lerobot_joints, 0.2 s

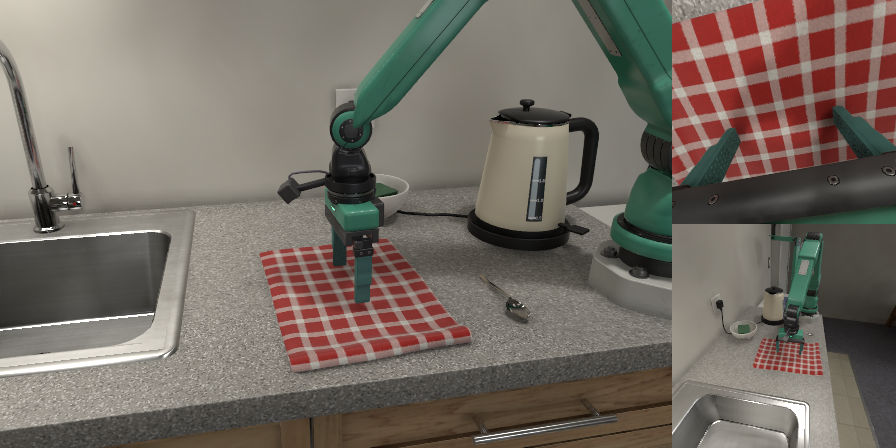R joints -34 33 107 40 165, 369 253 28, 0 0 -100, 76 -65 0, 105. Camera -6 842 400, 52 -76 -38, -83 -56 -1
{"j1.pos": -34.4, "j2.pos": 32.7, "j3.pos": 107.4, "j4.pos": 40.0, "j5.pos": 165.3, "grip.pos": 95}

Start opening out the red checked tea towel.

{"j1.pos": -34.4, "j2.pos": 34.3, "j3.pos": 107.7, "j4.pos": 38.0, "j5.pos": 165.3, "grip.pos": 95}
